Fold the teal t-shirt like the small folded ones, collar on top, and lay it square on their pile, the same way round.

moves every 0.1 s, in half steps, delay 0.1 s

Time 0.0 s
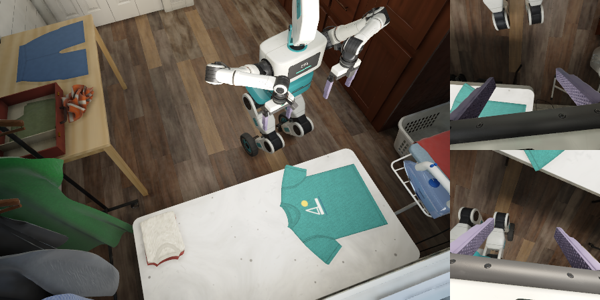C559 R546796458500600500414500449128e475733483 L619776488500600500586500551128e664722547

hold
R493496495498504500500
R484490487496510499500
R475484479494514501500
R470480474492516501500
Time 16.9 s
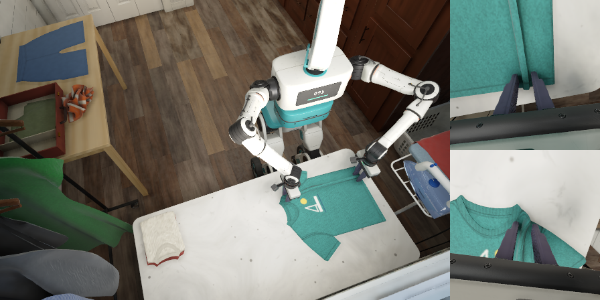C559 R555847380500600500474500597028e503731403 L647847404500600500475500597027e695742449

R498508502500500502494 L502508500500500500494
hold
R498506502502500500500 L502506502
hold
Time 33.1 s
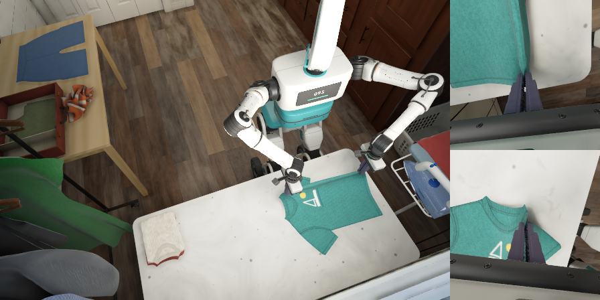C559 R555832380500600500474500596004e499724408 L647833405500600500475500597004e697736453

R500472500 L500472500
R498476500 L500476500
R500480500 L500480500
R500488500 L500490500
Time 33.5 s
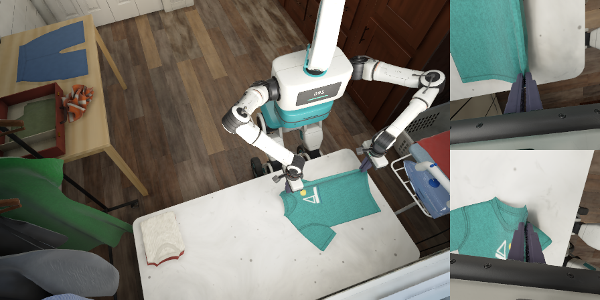C559 R555825380500600500474500596004e497721410 L647825405500600500474500597004e697733455

hold
L500500500
hold
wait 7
R500486500 L500486500
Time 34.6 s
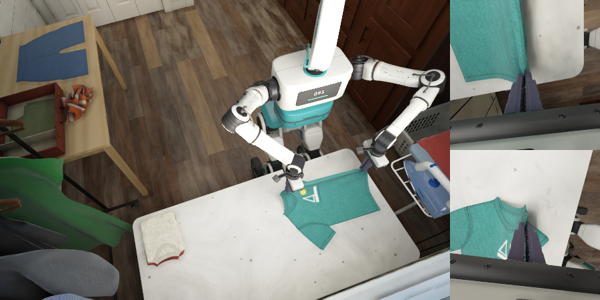C559 R555824380500600500474500596004e497720410 L647825405500600501474499597004e697732455

R500472500 L500472500e499482508
R500464502 L500464502e498478510
R498462502 L500462502e500482510
R500458502 L500458502e502482511
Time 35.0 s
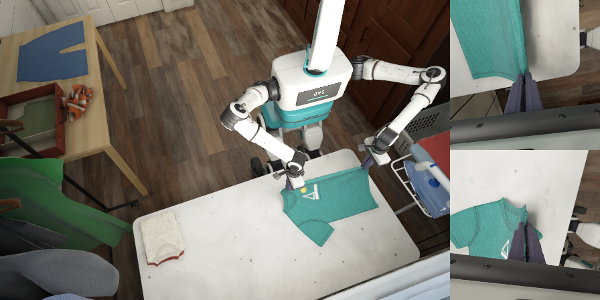C559 R555818380500600500474500596004e496718412 L647818405500600500474500597004e697729456

R500456502e490490512 L500456502e502482511
R499452504 L499452504e500480512
R497452506 L499450504e500480514
R499448504 L499448506e500480514
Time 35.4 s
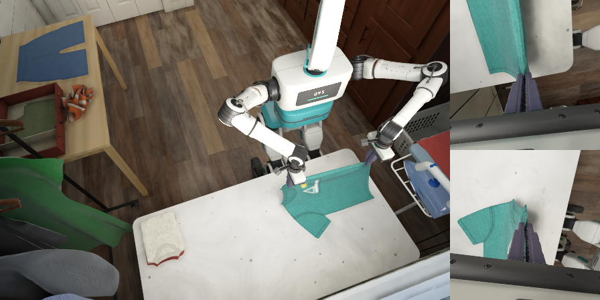C559 R554808381500600500474500596004e493716415 L647808406500600500474500597004e697725459

R499448506e488494512 L499448506e500480514
R499448508e483502507 L499446508e498478514
R497448508 L497446508
R497448508 L496448510
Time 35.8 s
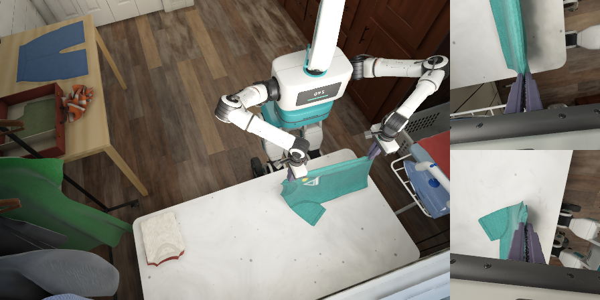C559 R554796383500600500474500596004e490714418 L646796407500600500474500597004e697721462

R498448510 L498450512
R498450512 L498448512
R496450511 L496450511
R496452513 L496452513
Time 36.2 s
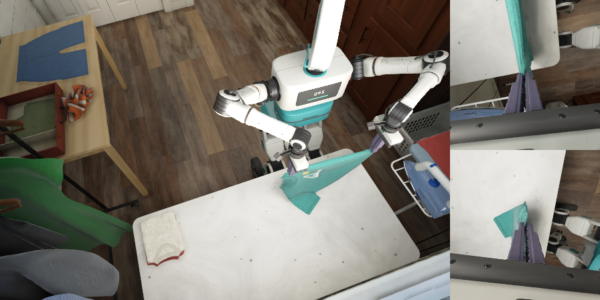C559 R554786385500600500474500596004e489711422 L646786409500600500474500596004e696717465

R495454515 L497454516
R497458516 L498458514e495480515
R497460516 L496460513e495480515
R495462515 L495462515e498484514
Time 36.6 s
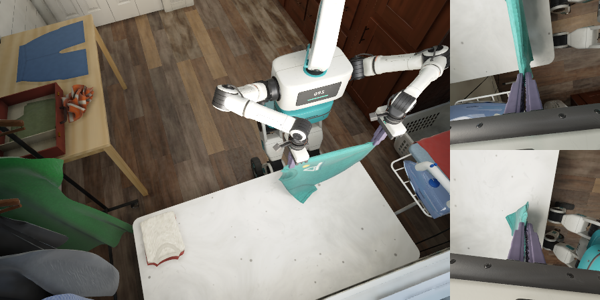C559 R553775388500600500474500596004e488707425 L645775413500600500474500596004e695713468

R495466515500502500500 L495464517e498486514
R495468515 L497468516
R495470515 L497472516
R497474516502500500500e495498505 L495474515
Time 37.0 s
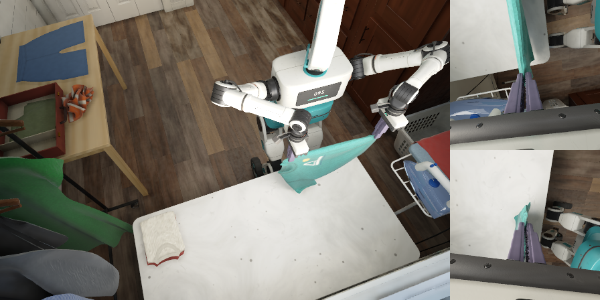C559 R552767392500600500474500597004e487705429 L644767416500600500474500597004e694710471

R495476515 L495476515
R496480513 L496480513
R498482514 L498482514500502500500
R498484512 L498484512
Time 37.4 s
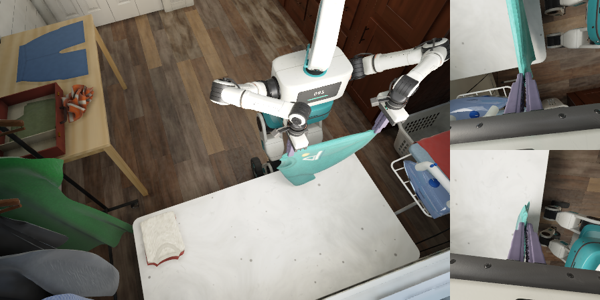C559 R551762395500600500474500597004e486704430 L643762420500600500474500597004e694708473

R496486510 L498486510
R497492506 L499492506
R500498502
hold
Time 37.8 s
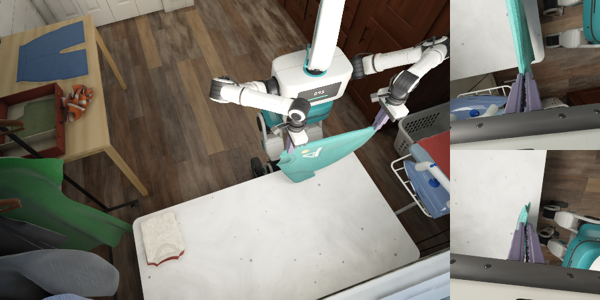C559 R550760397500600500474500597004e485704432 L643760421500600500475500597004e694707474

hold
hold
hold
hold
